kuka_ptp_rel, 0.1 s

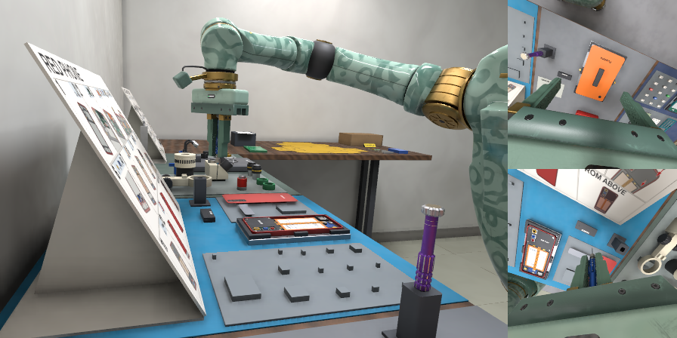R joints 141 58 -121 85 -108 107 -43, 581 -413 128, 0 0 -100, 51 -86 0, 13. L joints 139 44 -95 97 159 -128 101, 535 224 234, 0 0 -100, 0 100 0, 110. Torso joints 142. Base. Camera 807 268 221, -40 -90 -18, -91 40 5

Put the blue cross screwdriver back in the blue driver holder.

R: PTP_REL {A1 0.35, A2 -0.16, A3 -0.80, A4 -1.44, A5 0.38, A6 0.02, A7 -12.83}
R: GRIP(0.5)
